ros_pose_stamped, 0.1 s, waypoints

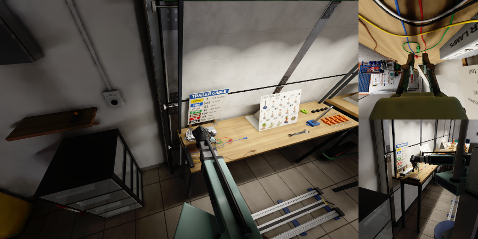R 617 133 55, 45 -51 -74, 75 66 0, 19. Base. Camera 31 199 807, 66 25 -71, 35 -93 0
pose: {position: {x: 0.6174, y: 0.1327, z: 0.0549}, orientation: {x: 0.386, y: 0.848, z: -0.149, w: 0.330}}
gripper: {position: 0.0192}
base: {forward: 0.0000, left: 0.0000, turn_left: 0.000}

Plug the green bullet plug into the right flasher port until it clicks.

pose: {position: {x: 0.6338, y: 0.1177, z: 0.0451}, orientation: {x: 0.388, y: 0.847, z: -0.145, w: 0.331}}
gripper: {position: 0.0183}
base: {forward: -0.0003, left: 0.0004, turn_left: -0.001}
